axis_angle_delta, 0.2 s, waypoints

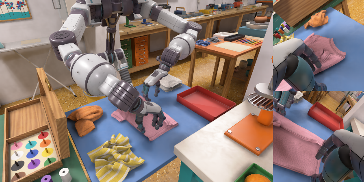R 854 -285 61, -1 1 -100, 4 100 1, 42, tips 21 27 153, 30 89 155, 6 90 155. L 637 -98 42, 0 0 -100, -4 100 0, 44, tips 21 -26 153, 30 -91 154, 6 -91 155. Base. Camera 1302 -621 585, -73 46 -51, 55 83 -5

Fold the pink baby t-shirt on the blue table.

right position: 0.4 0.1 -1.4; rotation: -0.72 -0.68 -0.12 0.5; gripper: 4.2; thumb: 0.0 0.0 0.0; index: 0.0 0.0 0.0; middle: 0.0 0.0 0.0
left position: -0.1 -0.4 -1.0; rotation: 0.15 0.19 -0.97 0.3; gripper: 4.4; thumb: 0.0 0.0 0.0; index: 0.0 0.0 0.0; middle: 0.0 0.0 0.0
